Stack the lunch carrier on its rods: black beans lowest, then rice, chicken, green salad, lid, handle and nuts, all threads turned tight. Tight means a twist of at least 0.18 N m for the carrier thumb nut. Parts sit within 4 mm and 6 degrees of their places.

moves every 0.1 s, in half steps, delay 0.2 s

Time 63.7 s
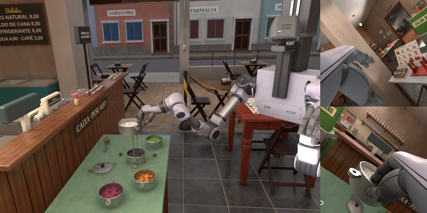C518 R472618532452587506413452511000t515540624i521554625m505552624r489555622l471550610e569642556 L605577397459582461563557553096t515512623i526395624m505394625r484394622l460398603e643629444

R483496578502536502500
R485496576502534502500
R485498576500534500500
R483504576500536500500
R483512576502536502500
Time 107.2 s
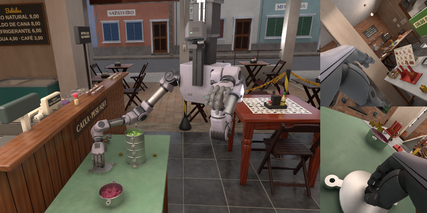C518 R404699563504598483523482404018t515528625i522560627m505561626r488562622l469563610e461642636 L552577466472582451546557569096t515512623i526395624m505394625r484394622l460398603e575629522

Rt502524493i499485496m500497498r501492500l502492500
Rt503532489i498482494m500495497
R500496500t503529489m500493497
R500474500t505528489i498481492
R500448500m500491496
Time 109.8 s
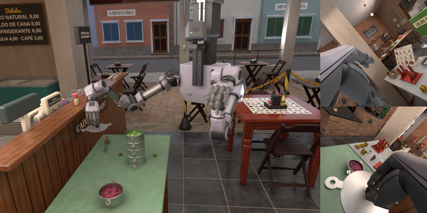C518 R404630564504598483523482404013t514532624i521559627m505562626r489552622l471554610e448625643 L553576467472582451545557569096t515512623i526395624m505394625r484394622l460398603e577629525

B457491518
B450490521
B443488524
Rt508535484i498475489m500487494 B440487526
B437486527
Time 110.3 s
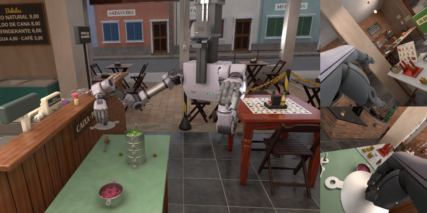C518 R416630573505598483529482406013t514532624i521559627m505562626r489552622l471554610e454625653 L570576485475582449541557571096t515512623i526395624m505394625r484394622l460398603e590629543

B435486528
B435486528
B439487526
B441487525
B446488523
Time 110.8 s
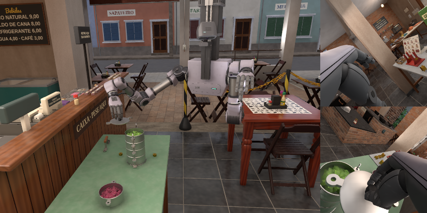C518 R437630593507599484539483410013t516531624i521559627m505561625r489552622l471554610e466625678 L600577523481582447533557576096t515512623i526395624m505394625r484394622l460398603e615629585

R500500502 B454490520
B462492516
B471494513
B480496509
B490498504
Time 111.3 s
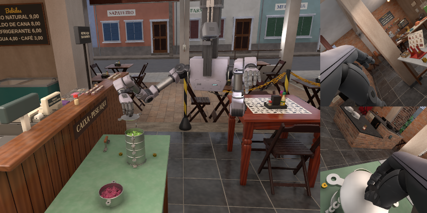C518 R449630606508598485546483413013t516531624i521559627m505561625r489552622l471554610e471625692 L616577549485582445527557578096t515512623i526395624m505394625r484394622l460398603e625629608

hold
hold
hold
hold
Rt504535484m500489495
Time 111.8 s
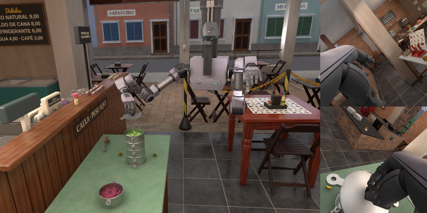C518 R451630609508598485547482414013t516531624i521559627m505561625r489552622l471554610e472625695 L619576554485582445526557578096t515512623i526395624m505394625r484394622l460398603e627629614

hold
hold
R500500500500502500500
R502500496500510500500
R501500492500518500500
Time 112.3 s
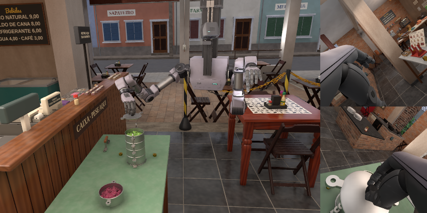C518 R451630609508598485547482414013t515531624i521559627m505561625r489552622l471554610e472625695 L619577554485582445526557578096t515512623i526395624m505394625r484394622l460398603e627629614

R503500490500528500500
R505500487500536500500
R504500485500538500500
R504500485500538500500
R504498485500538500500
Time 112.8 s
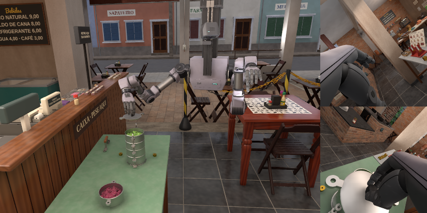C518 R451630607505598483528483406013t515531624i521559627m505561625r489552622l471554610e474628697 L619577554485582445526557578096t515512623i526395624m505394625r484394622l460398603e627629614

R504500483500540500500
R504500483500538500500
R504500485500538500500
R504500485500538500500
R504500485500538500500
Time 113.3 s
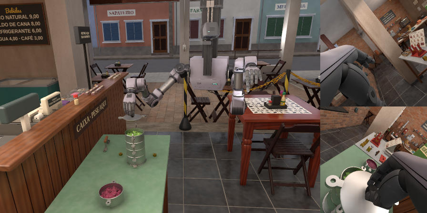C518 R452630602499598483489483402013t515531624i521559627m505561625r489552622l471554610e484637691 L619577554485582445526557578096t515512623i526395624m505394625r484394622l460398603e627629614

R504498483500538500500
R504498483502538500500
R504500483502538500500
R504502483500538502500
R504500483500538502500
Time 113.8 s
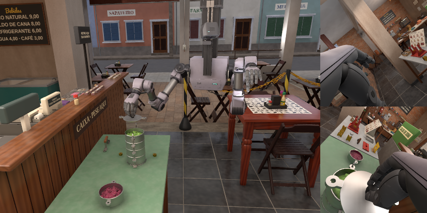C518 R453630598494599484454483413013t515531624i521559627m505561625r489552622l471554610e497641678 L619577554486582445526557578096t515512623i526395624m505394625r484394622l460398603e627629614

R504500483502538500500
R504498483502538500500
R504500483500536502500
R504500483500538502500
R504500483500538500500
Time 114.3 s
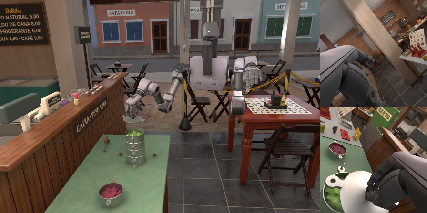C518 R454630594489599487428483433013t515531624i521559627m505561625r489552622l471554610e508640668 L619577554486582445526557578096t515512623i526395624m505394625r484394622l460398603e627629614

R502498484500538500500
R502500484500538500500
R504500483500538500500
R504500483502538500500
R502500484502540500500
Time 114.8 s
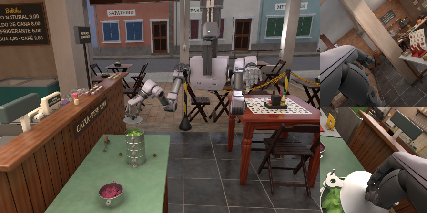C518 R454630589485599492407483466013t515531624i521559627m505561625r489552622l471554610e518634657 L619577554486582445526557578096t515512623i526395624m505394625r484394622l460398603e627629614

R502500484500538500500
R502500484500536500500
R502502486500538500500
R502510484500538502500
R502522486500536502500
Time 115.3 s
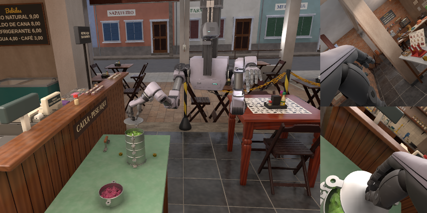C518 R455630585484599499401484502013t515532624i521559627m505561625r489552622l471554610e520623649 L619577554486582445526557578096t515512623i526395624m505394625r484394622l460398603e627629614

R503534490500524500500
R502540496500512498500
R500528500
R500510500
R500500498498500500500
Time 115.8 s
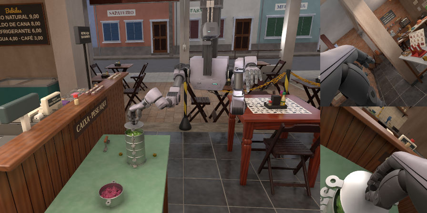C518 R456637583484599503404483524013t515531624i521559627m505561625r489552622l471554610e521618646 L619577554485582445526557578096t515512623i526395624m505394625r484394622l460398603e627629614

hold
hold
R500502500500502500500
R500502500498506500500
R500502498498506500500
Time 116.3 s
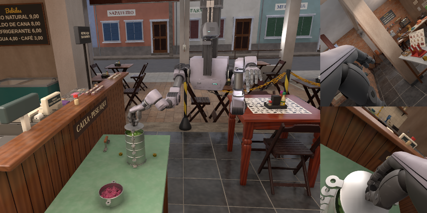C518 R455638583484599502405484525013t515532624i521559627m505561625r489552622l471554610e521619646 L619577554485582445526557578096t515512623i526395624m505394625r484394622l460398603e627629614

R500502498498504500500t506534485i498474488m500488494
hold
R500502500500502500500
hold
hold
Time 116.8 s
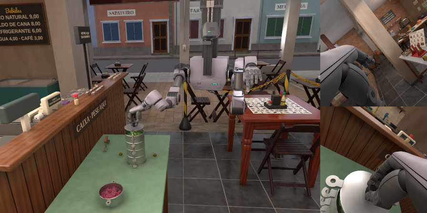C518 R455639582483599501406484529013t515531624i521559627m505561625r489552622l471554610e521618646 L619577554485582445526557578096t515512623i526395624m505394625r484394622l460398603e627629614

hold
R498502500500498500500
R498506500
R498510502
R500510500
R500510500
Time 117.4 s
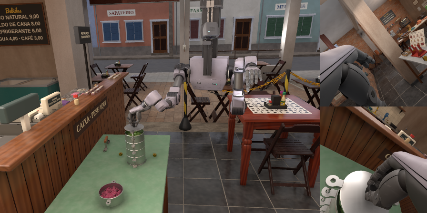C518 R455640582483599501406484529013t515531624i521559627m505561625r489552622l471554610e521618646 L619577554485582445526557578096t515512623i526395624m505394625r484394622l460398603e627629614

R500508500
R500508500
R500508500
hold
hold
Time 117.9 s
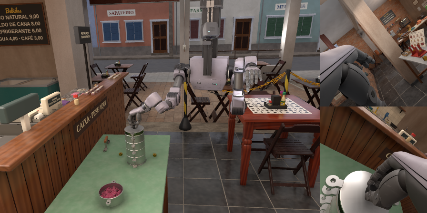C518 R455642583483599501406484528013t515531624i521559627m505561625r489552622l471554610e521619646 L619577554485582445526557578096t515512623i526395624m505394625r484394622l460398603e627629614

hold
R500500500
R500502500500498500500
R500510500
R500516500
R500520500
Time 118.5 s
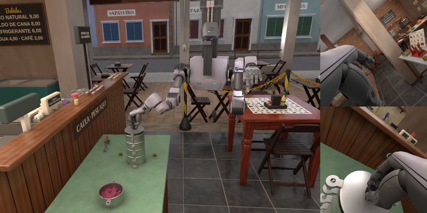C518 R455644583483599501405484528013t515531624i521559627m505561625r489552622l471554610e521620647 L619577554485582445526557578096t515512623i526395624m505394625r484394622l460398603e627629614

R500518500
R500510500
hold
R500502500
hold
Rt503526491i498480492m500491496
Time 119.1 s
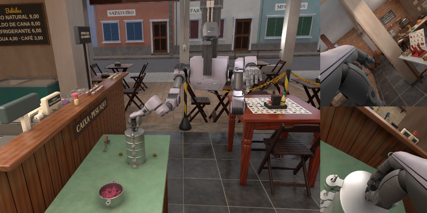C518 R455647582483599501405484528014t515531625i521559627m505561625r489552622l471554610e521621647 L619577554485582445526557578096t515512623i526395624m505394625r484394622l460398603e627629614

Rt501509498i499493498m500497499
R500502500502498500500t500499500i500501500m500501500
Rr500501500l500501500
Ri500501500m500501500r500502500l500502500
Rt500500499m500501500
Rt500498500i500502500m500503500r500504500l499504500
Rt500495500i501508499m500507500r499508500l499505500
R500496500t500492500i501512498m500510500r499513500l498510500
R500478500500502500500t500492500i501511499m500510500r499516500l497514500
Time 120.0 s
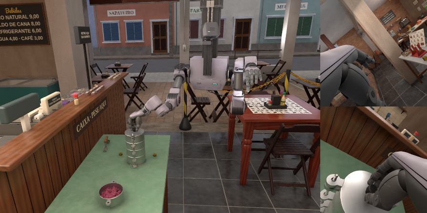C518 R455648582484599502405484527021t515528624i522562627m505565625r488555622l470557609e521621647 L619577554485582445526557578096t515512623i526395624m505394625r484394622l460398603e627629614

R500456500t500496500i501506499m500506500l498510500
R500436498t500499500i500501500m500501500l498508500
R500426498m500498500
R500436498
R500456500
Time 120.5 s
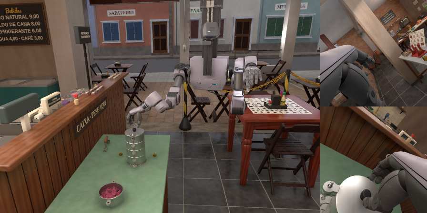C518 R455637582483599502405484528039t515520625i523573625m505575625r487573622l467572610e520616645 L619577554485582445526557578096t515512623i526395624m505394625r484394622l460398603e627629614

R500480502
hold
R498500500
hold
hold
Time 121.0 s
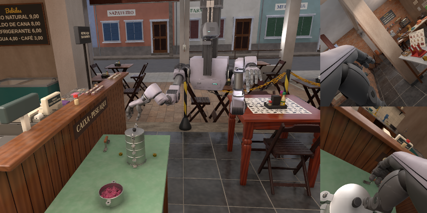C518 R455629582484599502405484528038t515520625i523573626m505573625r487573622l466573610e520613644 L619577554485582445526557578096t515512623i526395624m505394625r484394622l460398603e627629614

Rt500497500i500505501m500502500r500499500
Rt500487501i501516502m500510501r501487493l501494499
Rt500476501i502522501m500522502r502470475l504478490
Rt500474499i503526498m500528500r502469455l507464469
Rt500480497m500523498r501483458l505473458
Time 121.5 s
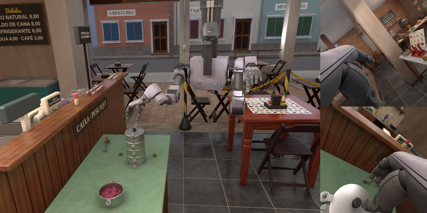C518 R455629582484599502405484528054t515513625i524584627m505579626r488564618l467569609e520613644 L619577554485582445526557578096t515512623i526395624m505394625r484394622l460398603e627629614

Rr500497472l502489463
Ri500503499m500505499
Rr500500494l500500493
Rl500500497
hold
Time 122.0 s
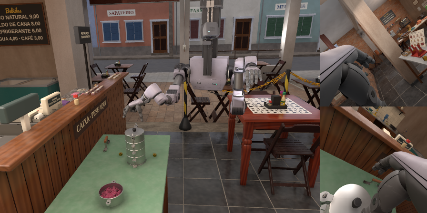C518 R455629582484599502405484528096t515488623i526605624m505607625r489540568l473538561e520613644 L619577554485582445526557578096t515512623i526395624m505394625r484394622l460398603e627629614

hold
R498502502t500503501i500498501m500499500
R483508514500498502500t500508501i499493501m500496500
R465516530500494504500t500511501i499490501m500492500
R447526548503492506500t500512500i499489500m500490500
R432534560503490508500t500511500i499490500m500489500
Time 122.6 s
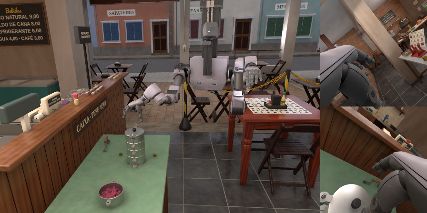C518 R453630584483598502405483526094t515493624i525600626m505604625r489540566l473538559e518617646 L619577554485582445526557578096t515512623i526395624m505394625r484394622l460398603e627629614

R429536563503488510500t500511500i499490500m500490500
R427536565503488510500t500511500i499490500m500489500
R429536565501490510500t500511500i499489500m500489500
R429534565501490510500t500511500i499489500m500489500
R429534565503488510500t500503500i500495500m500489500
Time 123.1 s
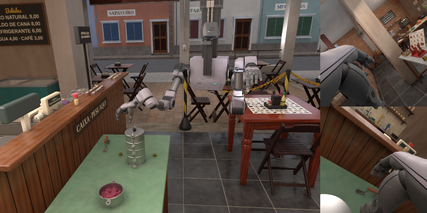C518 R434639601475597502405475516059t515511624i524584626m505587625r489540566l473538559e508634662 L619577554485582445526557578096t515512623i526395624m505394625r484394622l460398603e628629614

R427536565501488510500t500502500i500496500m500495500
R429536563501490510500t500502500i500498500m500495500
R429536563501490510500t501506499i500495499m500498499
R429538565501490510500t500499500i500499500m500499500
R429542565501490510500t500501500i500499500m500499500
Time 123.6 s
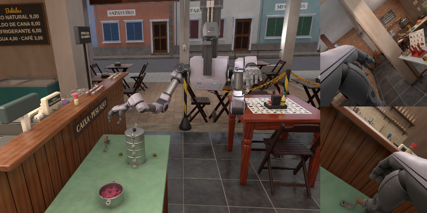C518 R414649619466594501406466505041t515518624i523574626m505575625r489540566l473538559e496643682 L619577554485582445526557578096t515512623i526395624m505394625r484394622l460398603e628629614

R438554555501490508500i500501500
R447568546499492506500t500501500
R462582535499494506500
R476588523500496504500
R491572509500498502500
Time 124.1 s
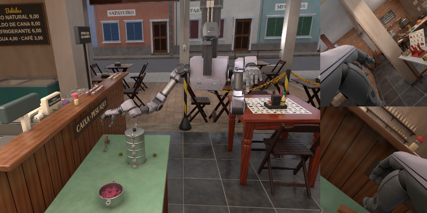C518 R398662633460592498408460497038t515520624i523573625m505574625r489540566l473538559e489645699 L619577554485582445526557578096t515512623i526395624m505394625r484394622l460398603e628629614

R498548502
R500524500
hold
hold
hold
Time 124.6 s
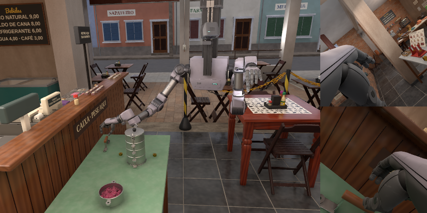C518 R395678637458591498409458496038t515520624i523573625m505574625r489540566l473538559e491648701 L619577554485582445526557578096t515512623i526395624m505394625r484394622l460398603e627629614

R500518500
R498536500
R500540500
R500536500
R500532500
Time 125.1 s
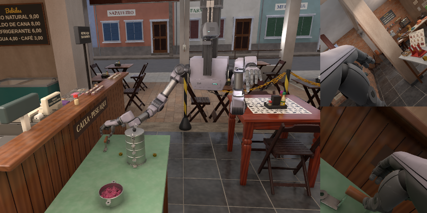C518 R394683637458591498409458496038t515520624i523573625m505574625r489540566l473538559e491648700 L619577554485582445526557578096t515512623i526395624m505394625r484394622l460398603e627629614

R500526500
R500516500
hold
hold
hold
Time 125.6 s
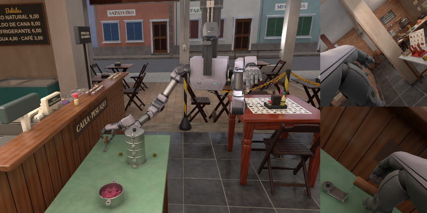C518 R394690637458591498409458496038t515520624i523573625m505574625r489540566l473538559e493648698 L619577554485582445526557578096t515512623i526395624m505394625r484394622l460398603e627629614

Rt500503500i500497500m500497500
Rt500504500i500496500m500496500
Rt500504500i500496500m500496500
Rt500504500i500496500m500496500
Rt500504500i500496500m500496500
Ri500496500m500496500
Rt500504500i500496500m500496500
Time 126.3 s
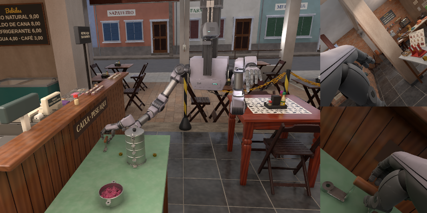C518 R394690636458591498409458496030t515524624i522569625m505569625r489540566l473538559e493648698 L619577554485582445526557578096t515512623i526395624m505394625r484394622l460398603e627629614

Rt500504500i500496500m500496500
Rt500504500i500496500m500496500
Rt500504500i500496500m500496500
Rt500499500i500496500m500495500
Rt500506498i500498499m500498499
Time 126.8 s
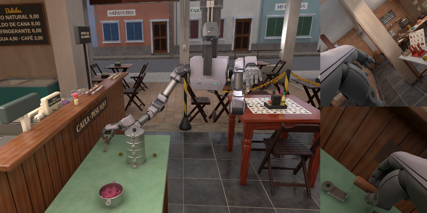C518 R394690637458591498409458496018t515530624i522562625m505562625r489540566l473538559e493648698 L619577554485582445526557578096t515512623i526395624m505394625r484394622l460398603e627629614

Rt502520493i499492497m500492496r500501498l500500498
Rt504534486i499486494m500487493r500500497
R500486500t504535484i499484493m500485492r500500497l500500497
R500460500i499483493m500484492r500500497
R502430498r500500497l500500498
R505408493m500483492r500500497l500500498
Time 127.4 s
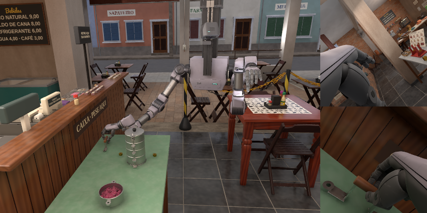C518 R395688637458591498409458496013t515533624i522561625m505561625r489540563l473538557e492648700 L619577554485582445526557578096t515512623i526395624m505394625r484394622l460398603e627629614

R513398486t505533485i499483493r500500497l500500498
R522396479
R531402472500502500500r500501497l500501498
R540404465
R546410459
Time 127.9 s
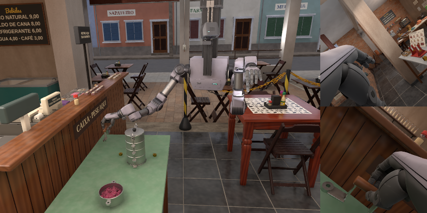C518 R398662633458591498409458496013t515533624i522561625m505561625r489540558l473538554e489646699 L619577554485582445526557578096t515512623i526395624m505394625r484394622l460398603e627629614

R550416458502502500500r500501499l500501498
R551414456
R549416456500502500500
R549414456
R551418456500502500500
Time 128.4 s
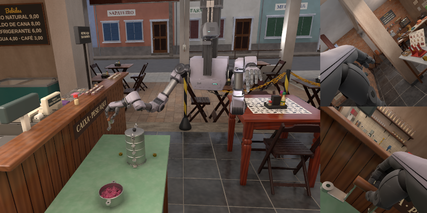C518 R412638622458591499409458497013t515533624i522561625m505561625r488542556l472539551e494642682 L619577554486582445526557578096t515512623i526395624m505394625r484394622l460398603e627629614

R557424451500504500500
R564440444
R573458437500502500500
R579478433500502500500
R581498432500502500500
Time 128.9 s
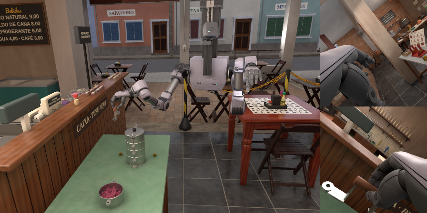C518 R427618608458591499409458499013t515533624i522561625m505561625r488542556l472539551e506633662 L619577554486582445526557578096t515512623i526395624m505394625r484394622l460398603e627629614

R579510433500504500500
R577520433
R577528433500502500500
R560536447
R537538470
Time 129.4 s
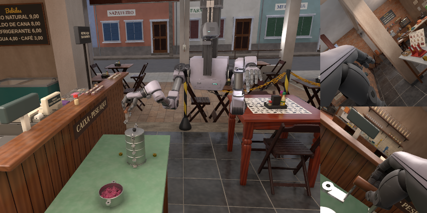C518 R449619589458591501409458502013t515533624i522561625m505561625r488542556l472539551e523627650 L619577554486582445526557578096t515512623i526395624m505394625r484394622l460398603e627629614

R515530488
R504514496
hold
R500500500
hold
